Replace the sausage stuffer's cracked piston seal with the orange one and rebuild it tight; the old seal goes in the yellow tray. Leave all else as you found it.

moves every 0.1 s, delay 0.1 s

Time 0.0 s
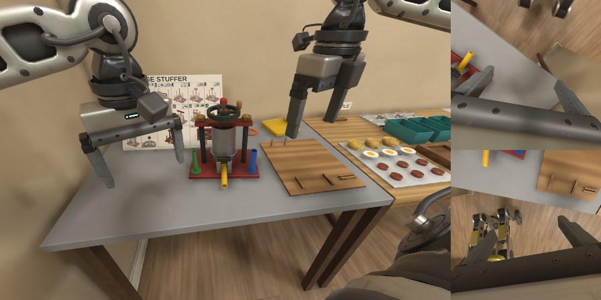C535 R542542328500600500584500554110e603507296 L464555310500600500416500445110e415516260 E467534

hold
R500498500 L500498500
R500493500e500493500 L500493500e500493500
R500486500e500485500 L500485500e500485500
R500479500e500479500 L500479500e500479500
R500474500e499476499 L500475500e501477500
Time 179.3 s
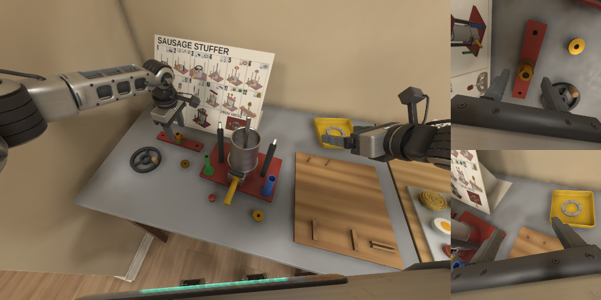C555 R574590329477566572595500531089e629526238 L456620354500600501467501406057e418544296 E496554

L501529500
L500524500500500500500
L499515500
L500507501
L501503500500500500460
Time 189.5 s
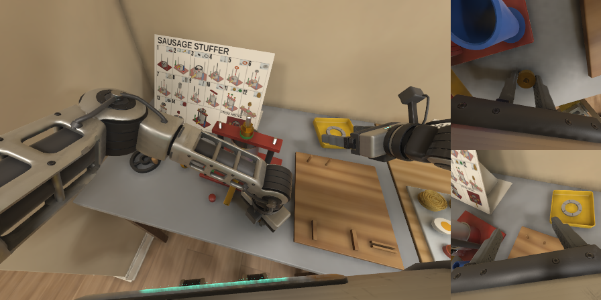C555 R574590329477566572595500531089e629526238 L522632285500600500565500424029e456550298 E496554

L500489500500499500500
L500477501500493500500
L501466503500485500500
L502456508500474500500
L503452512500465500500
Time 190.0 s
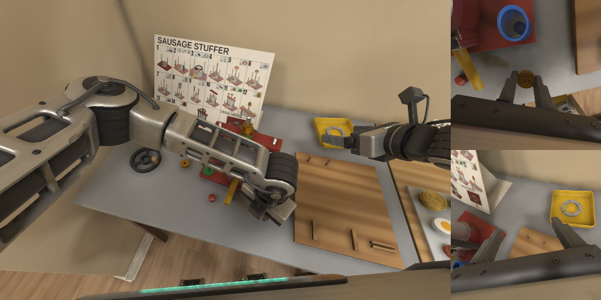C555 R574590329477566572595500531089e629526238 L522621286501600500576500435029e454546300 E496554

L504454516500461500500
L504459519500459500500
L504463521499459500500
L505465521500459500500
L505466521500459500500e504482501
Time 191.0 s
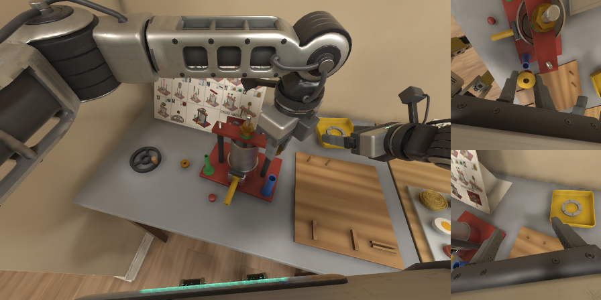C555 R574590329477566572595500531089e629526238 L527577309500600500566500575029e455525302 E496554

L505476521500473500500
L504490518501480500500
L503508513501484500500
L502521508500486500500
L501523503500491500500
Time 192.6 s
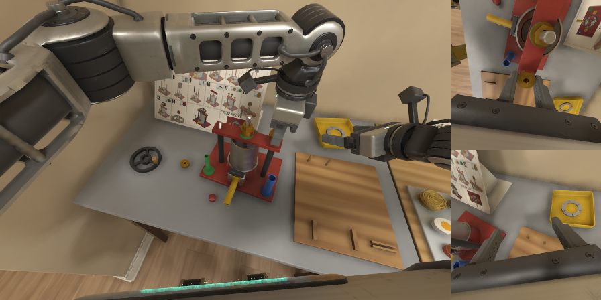C555 R574590329477566572595500531089e629526238 L529582318500600501529499596029e459527301 E496554

hold
L501512499
L500507499
hold
L499504499499504500500
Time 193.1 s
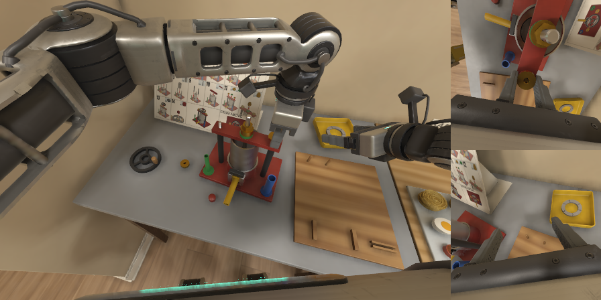C555 R574590329477566572595500531089e629526238 L529585317500600501529499596029e459528301 E496554

L499504499499525500500
L499504499499547501500
L499504500500558501500
L499504500500561501500
L500504500499562500500
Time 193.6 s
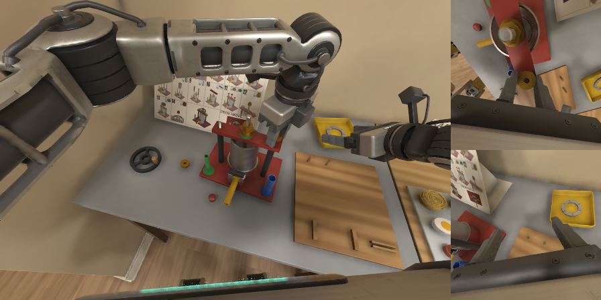C555 R574590329477566572595500531089e629526238 L529585317500600501589500546029e459528301 E496554

L500504500499561500500
L500504500500561500500
L500504500500561500500
L501504500500561501500
L501504500500562501500
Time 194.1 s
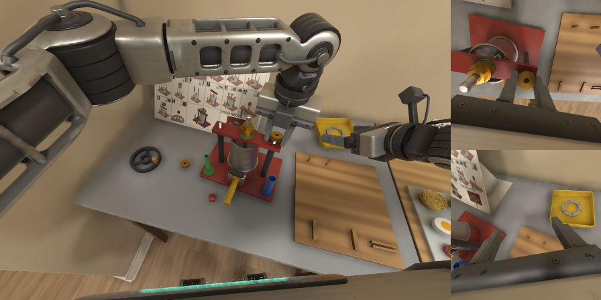C555 R574590329477566572595500531089e629526238 L529585317500600500587500450029e459528301 E496554

L501504500499562500500
L501504500499561500500
L502504499499561500500
L502504499499562500500
L502504499499562500500
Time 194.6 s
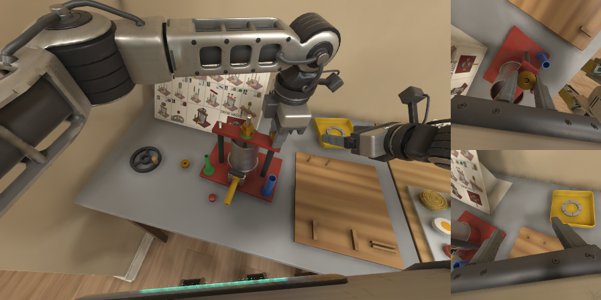C555 R574590329477566572595500531089e629526238 L529585318500600501494501400029e459528301 E496554

L502504499499562500500
L502504498500562501500
L501504498500561501500
L501504498499561500500
L501504498498562500500
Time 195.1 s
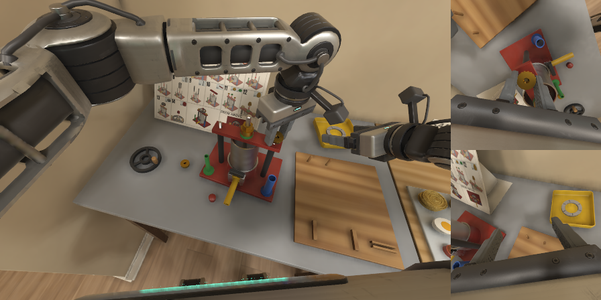C555 R574590329477566572595500531089e629526238 L529585318500600501407500462029e459527301 E496554

L501504498499562501500
L501504497500561501500
L500504497500561501500
L500504498499558501500
L500504498499537501500
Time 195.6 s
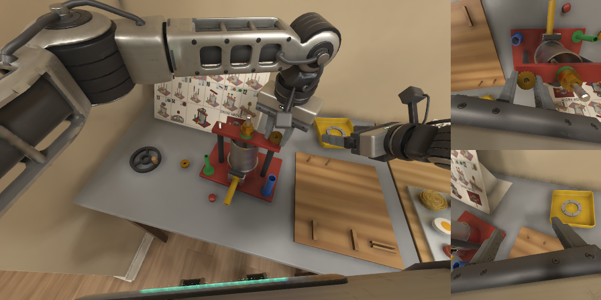C555 R574590329477566572595500531089e629526238 L529585318500600501432500573029e459527301 E496554

L500504498499514500500
L499504498499503500500
hold
L500500500500500500500
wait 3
L500500500500500500515
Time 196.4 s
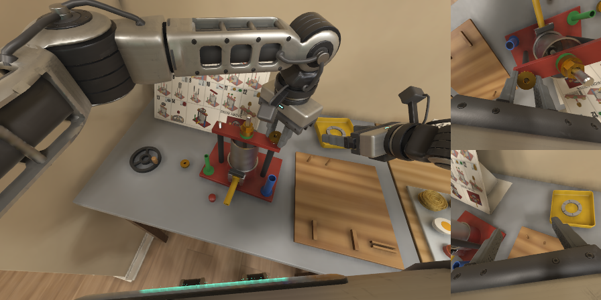C555 R574590329477566572595500531089e629526238 L529585318501600501441500581029e458527301 E496554

hold
hold
hold
L500500500500498500500
L500502499499480500500
L499503498499457500500
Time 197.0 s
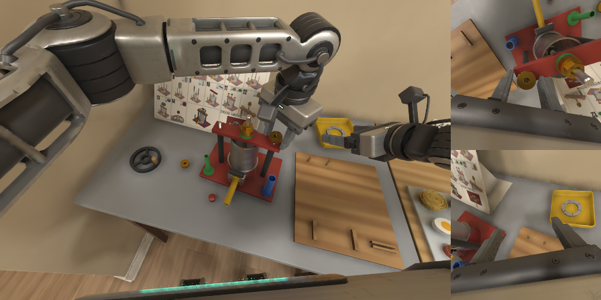C555 R574590329477566572595500531089e629526237 L529585318501600501440500580044e458527301 E496554

L499503499500444500500
L500501500500440500500
L500500500500440500500
L500500500500440500500
L500500500500439500500
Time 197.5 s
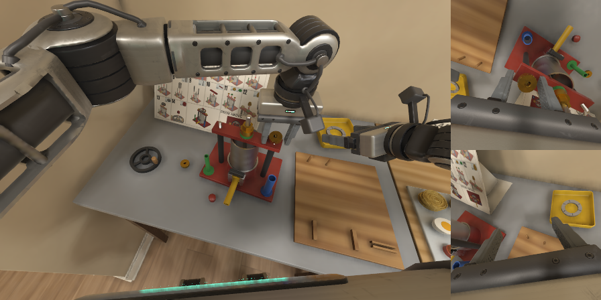C555 R574590329477566572595500531089e629526237 L529585317500600500400500497044e459528301 E496554

L500500500500439499500
L500500500500440499500
L500500500500440500500
L500500500500439500500
L500500500500439500500
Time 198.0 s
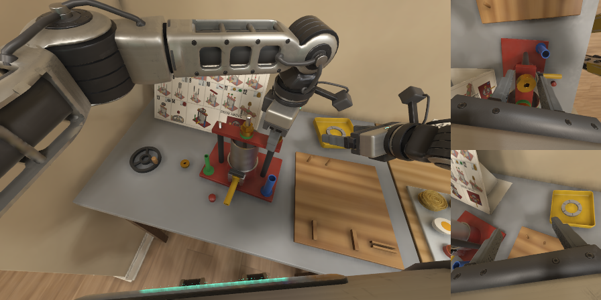C555 R574590329477566572595500531089e629526237 L529586317500600500459500409044e459527301 E496554

L500500500500440500500
L500500500500440500500
L501500500501440500500
L500500500501439500500
L500500500500439500500
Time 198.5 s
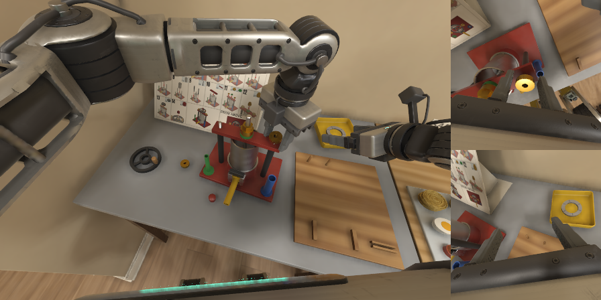C555 R574590329477566572595500531089e629526238 L529586317500600500564500423044e459527301 E496554

L500500500500440499500
L500500500500440500500
L499500500500439500500
L500500500500439500500
L500500500500440500500e500503500
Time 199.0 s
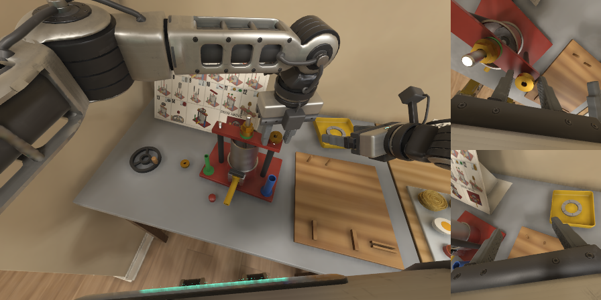C555 R574590329477566572595500531089e629526238 L529585317500600500597500524044e459526301 E496554

L500500500500440500500
L500501500500441500460
L500500500500459500460
L500500500500483500462
hold
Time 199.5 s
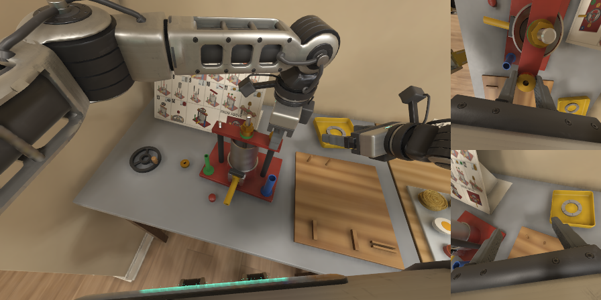C555 R574590329477566572595500531089e629526237 L529585317500600500530500595030e459526301 E496554

L500500500500502500500
L500500500500521500500
L500500500500544500500
L500500500500557500500
L500500500500560500500
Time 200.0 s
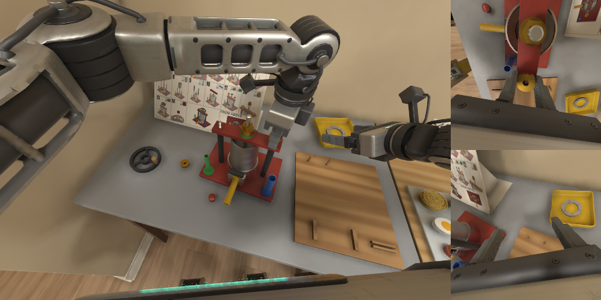C555 R574590329477566572595500531089e629526237 L529585317500600500557500582030e459526301 E496554

L500500500500560500500
L501499500500560500500
L501499500500560500500
L501500500500561500500
L501500499500561500500
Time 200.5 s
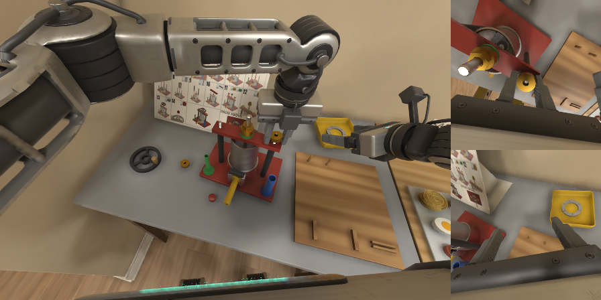C555 R574590329477566572595500531089e629526237 L529585317500600500599500485030e459527301 E496554

L501500499500560500500
L501500499499560500500
L501500499499561500500
L502500499499561500500
L501499498499561500500
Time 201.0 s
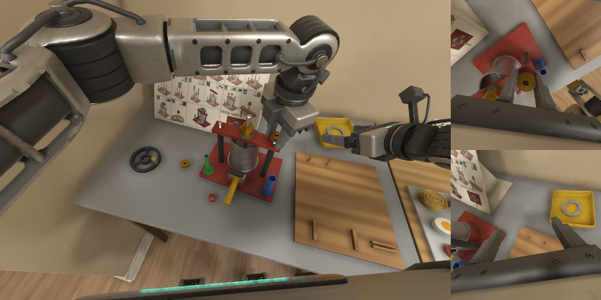C555 R574590329477566572595500531089e629526237 L528586317500600500530500405030e459527301 E496554

L501499498499561500500
L501500498500561500500
L501500498500560500500
L501500498499560500500
L500500498499561501500
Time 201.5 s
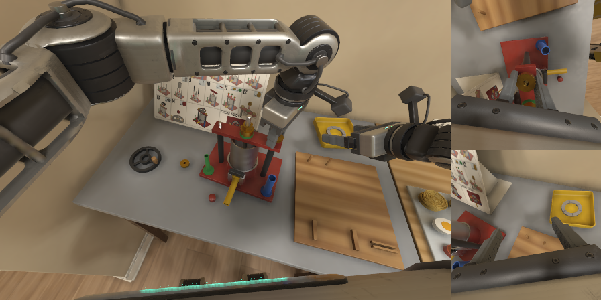C555 R574590329477566572595500531089e629526237 L529585318500600501420501439030e459527301 E496554

L500500498499561501500
L500500498499561501500
L500500498500560500500
L500500498500560500500
L500500498499559501500
